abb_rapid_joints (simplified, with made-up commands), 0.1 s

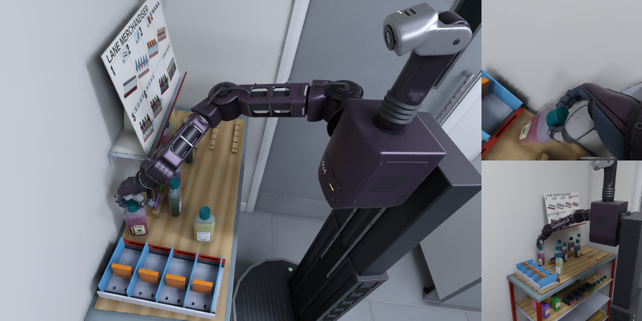R joints 76 23 -102 71 43 -59 83, 629 -96 174, 0 0 -100, 97 -24 0, 33, tips 13 16 104, 20 60 105, 5 61 105, -8 34 55, -18 32 50. Torso joints 871. Base. Camera 448 432 954, -15 -66 -73, -99 10 12
MoveAbsJ [76.1,22.8,-101.7,71.5,43.1,-59.4,83.0], v10, fine, tool0;
g_MoveTo 32.5;
Set_thumb [12.7,15.8,104.2];
Set_index [20.0,60.4,105.1];
Set_middle [5.0,61.4,105.0];
Set_ring [-8.0,33.6,55.2];
Set_little [-18.1,32.3,50.4];
Set_torso [870.6];
Set_base [0.0,0.0,0.0];

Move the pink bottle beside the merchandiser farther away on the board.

g_MoveTo 25.9;
Set_thumb [12.7,17.9,104.1];
Set_index [20.0,58.4,105.1];
Set_middle [5.0,56.9,105.0];
Set_little [-18.0,32.3,50.5];
Set_base [-0.1,0.1,0.0];
